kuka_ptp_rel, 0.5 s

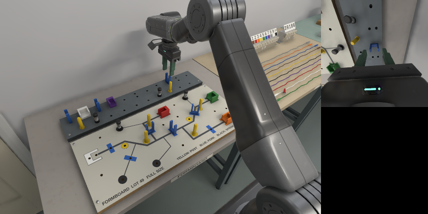R joints 9 63 42 0 75 81, 739 -175 74, 0 0 -100, 100 0 0, 46. Torso joints 434. Base. Camera 100 306 591, 60 -41 -69, -55 -83 2

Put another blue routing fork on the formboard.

PTP_REL {A1 0.06, A2 2.59, A3 1.15, A4 0.00, A5 -3.76, A6 -0.06}
